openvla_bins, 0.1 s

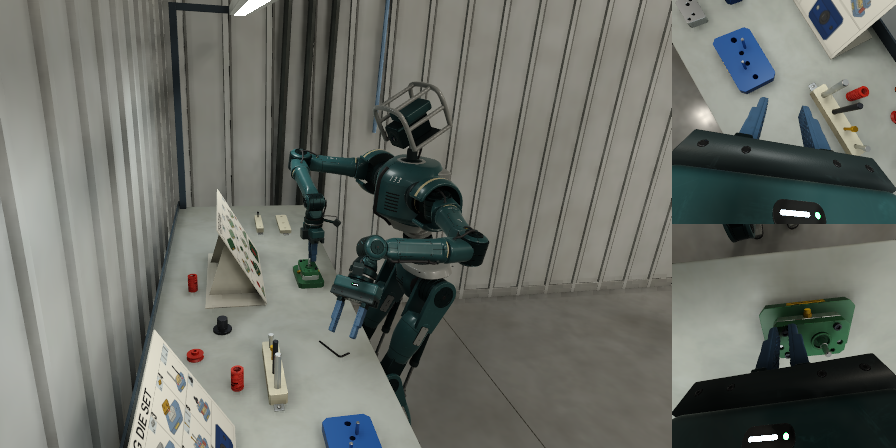R -86 120 1812, -5 94 34, 35 34 -87, 14. L 17 248 1165, -34 90 -26, -88 -20 44, 44. Base. Camera 817, 6 -94 -35

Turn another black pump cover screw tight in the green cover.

128 128 128 130 88 113 31 128 128 128 128 128 128 102 128 128 128
